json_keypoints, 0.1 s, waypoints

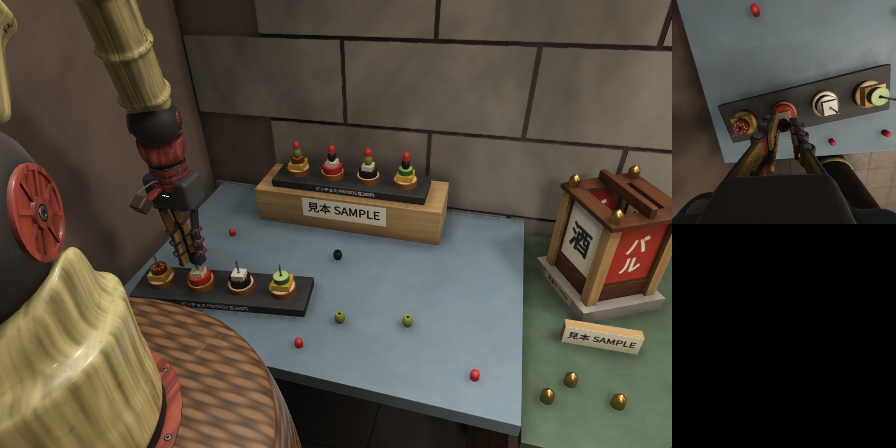R 503 274 101, 1 0 -100, 1 -100 0, 17. Base. Camera -76 -282 685, 75 32 -58, 36 -93 -5
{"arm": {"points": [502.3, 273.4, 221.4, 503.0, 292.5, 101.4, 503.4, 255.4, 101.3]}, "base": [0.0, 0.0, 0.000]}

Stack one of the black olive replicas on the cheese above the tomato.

{"arm": {"points": [502.6, 273.7, 206.6, 503.0, 291.3, 86.7, 503.4, 256.4, 86.6]}, "base": [0.7, 0.0, 0.000]}
